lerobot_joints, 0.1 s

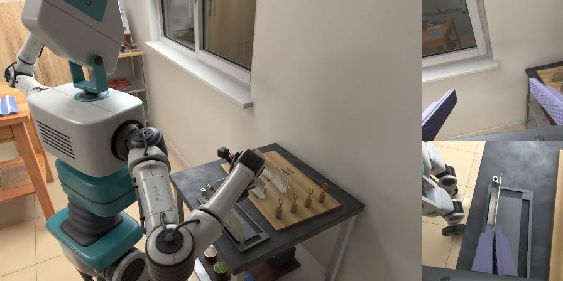R joints 102 131 -99 136 -71 82 -62, 214 -368 75, 18 43 -88, 92 -39 0, 3. L joints 98 83 -32 126 -71 79 25, 377 251 464, 78 -46 -42, -51 -86 -1, 128. Torso joints 393. Base. Camera -376 -754 719, 70 51 -50, 59 -81 0
{"right_j1.pos": 101.9, "right_j2.pos": 130.8, "right_j3.pos": -99.0, "right_j4.pos": 136.1, "right_j5.pos": -70.8, "right_j6.pos": 82.0, "right_j7.pos": -61.8, "right_grip.pos": 2, "left_j1.pos": 98.4, "left_j2.pos": 82.9, "left_j3.pos": -31.6, "left_j4.pos": 126.4, "left_j5.pos": -70.6, "left_j6.pos": 79.5, "left_j7.pos": 25.1, "left_grip.pos": 100, "t1.pos": 393.4, "forward.pos": 0.0, "left.pos": 0.0, "turn_left.pos": 0.0}

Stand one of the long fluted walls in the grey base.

{"right_j1.pos": 101.7, "right_j2.pos": 131.2, "right_j3.pos": -99.3, "right_j4.pos": 136.3, "right_j5.pos": -71.1, "right_j6.pos": 81.8, "right_j7.pos": -62.1, "right_grip.pos": 0, "left_j1.pos": 98.4, "left_j2.pos": 82.9, "left_j3.pos": -31.6, "left_j4.pos": 126.4, "left_j5.pos": -70.6, "left_j6.pos": 79.4, "left_j7.pos": 25.1, "left_grip.pos": 100, "t1.pos": 393.5, "forward.pos": 0.0, "left.pos": 0.0, "turn_left.pos": 0.0}
